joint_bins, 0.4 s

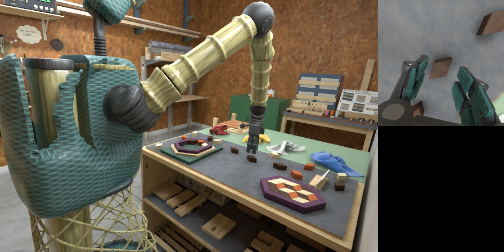R joints 136 24 9 104 -39 -39 93, 732 -327 87, -1 0 -100, 94 33 -1, 54. Torso joints 595. Base. Camera -304 -841 508, 69 68 -27, 71 -70 4

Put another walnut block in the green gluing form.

126 129 127 126 128 128 128 122 128 128 128 128
